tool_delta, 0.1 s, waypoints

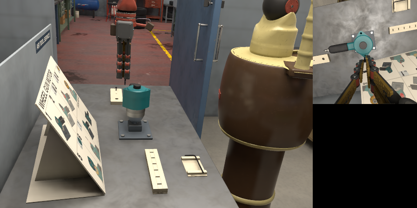R -89 301 982, -1 100 0, 2 0 -100, 6. Base. Camera 527, 3 39 92, 100 -8 0

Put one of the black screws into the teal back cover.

R499501506501500500494 B501500500
